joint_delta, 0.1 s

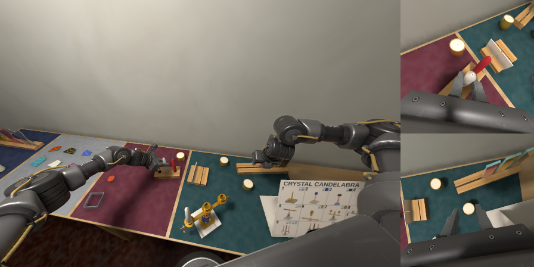R joints 74 64 -86 129 -83 -32 -7, 437 -402 1054, 32 -11 -94, -34 -94 0, 38. L joints 64 22 -89 64 -36 4 -123, 639 67 938, 24 -60 -76, -93 -37 0, 18. Torso joints 916. Base. Camera 131 -21 1618, 71 -18 -68, -25 -97 0

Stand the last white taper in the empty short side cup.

R500500500500500500500500 L521521513571473468538494 B500500500
